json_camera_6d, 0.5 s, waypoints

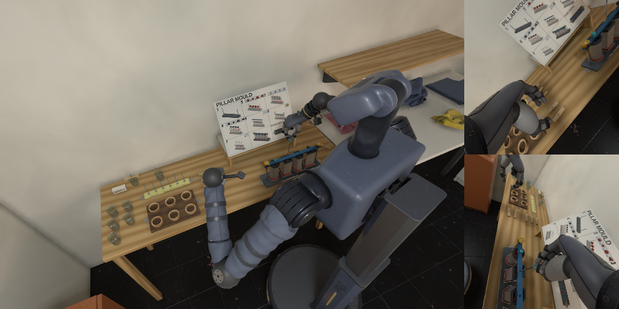R 276 -80 1176, 8 69 72, -99 -5 16, 0, tips 16 41 124, 21 53 125, 4 52 124, -10 41 65, -22 40 59. L -45 138 1090, 8 68 73, 7 72 -69, 31, tips 16 -24 124, 24 -70 125, 7 -70 125, -10 -40 66, -22 -39 59. Base. Camera 1097, -8 -69 -72
{"right": {"position": [0.276, -0.080, 1.176], "rotation": [-0.146, 0.725, -0.673, -0.986, -0.054, 0.156], "gripper": 0.000, "thumb": [0.016, 0.041, 0.124], "index": [0.021, 0.053, 0.125], "middle": [0.004, 0.052, 0.124], "ring": [-0.010, 0.041, 0.065], "little": [-0.022, 0.040, 0.059]}, "left": {"position": [-0.045, 0.138, 1.090], "rotation": [0.994, -0.105, -0.009, 0.070, 0.722, -0.689], "gripper": 0.031, "thumb": [0.016, -0.024, 0.124], "index": [0.024, -0.070, 0.125], "middle": [0.007, -0.070, 0.125], "ring": [-0.010, -0.040, 0.066], "little": [-0.022, -0.039, 0.059]}, "base": [0.000, 0.000, 0.000]}

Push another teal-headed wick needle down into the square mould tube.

{"right": {"position": [0.271, -0.071, 1.187], "rotation": [-0.146, 0.722, -0.676, -0.986, -0.048, 0.161], "gripper": 0.000, "thumb": [0.014, 0.042, 0.124], "index": [0.020, 0.047, 0.122], "middle": [0.005, 0.050, 0.123], "ring": [-0.010, 0.041, 0.065], "little": [-0.021, 0.040, 0.058]}, "left": {"position": [-0.046, 0.137, 1.092], "rotation": [0.994, -0.105, -0.010, 0.069, 0.721, -0.690], "gripper": 0.031, "thumb": [0.016, -0.024, 0.124], "index": [0.024, -0.069, 0.125], "middle": [0.007, -0.070, 0.125], "ring": [-0.010, -0.040, 0.065], "little": [-0.021, -0.039, 0.059]}, "base": [0.000, 0.000, 0.000]}
